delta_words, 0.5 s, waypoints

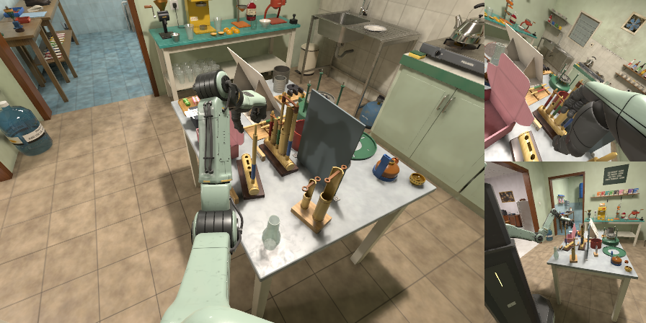R 21 473 671, 8 98 17, 71 -18 69, 50, tips 19 22 148, 30 90 150, 8 91 150, -13 48 80. Base. Head -73 44. Camera 748, 0 70 71, 100 0 0

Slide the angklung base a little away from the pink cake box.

R right 8 down 175 near 12 tipnear 6 cw 34 tipleft 5 open 1t500499500i500500500m500500500r500500500 B500500500 E500500
